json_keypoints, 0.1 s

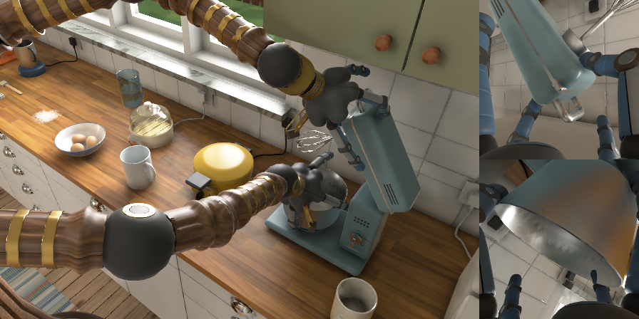R 955 137 1035, 51 51 -69, -71 70 0, 178, tips 0 -99 180, 120 1 174, -2 99 180, -116 0 177. L 1010 61 1343, 77 19 -61, -59 58 -56, 76, tips 0 53 180, 116 0 177, 2 -43 178, -116 0 177. Camera 631 -635 1850, 10 75 -65, 99 -14 0
{"right": {"points": [894.6, 75.6, 1118.1, 1026.0, 67.9, 1035.0, 884.4, 206.9, 1035.0], "thumb": [0.0, -99.4, 179.6], "index": [120.0, 0.5, 174.2], "middle": [-1.8, 98.6, 180.0], "ring": [-115.5, 0.0, 177.3]}, "left": {"points": [917.8, 38.5, 1415.7, 981.8, 89.2, 1315.4, 1038.5, 33.3, 1369.6], "thumb": [0.0, 52.6, 180.5], "index": [115.8, 0.0, 177.4], "middle": [1.9, -43.3, 177.6], "ring": [-115.7, 0.0, 176.5]}}

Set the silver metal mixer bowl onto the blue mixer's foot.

{"right": {"points": [894.2, 74.9, 1116.7, 1020.6, 71.9, 1033.2, 888.7, 201.7, 1033.8], "thumb": [0.0, -96.9, 180.1], "index": [119.6, 0.5, 173.7], "middle": [-0.8, 93.6, 181.0], "ring": [-116.0, 0.0, 176.6]}, "left": {"points": [915.5, 38.8, 1419.5, 984.0, 85.8, 1323.8, 1031.9, 37.9, 1369.3], "thumb": [0.0, 21.8, 168.9], "index": [115.7, 0.0, 177.5], "middle": [0.2, -16.6, 165.6], "ring": [-115.3, 0.0, 176.7]}}
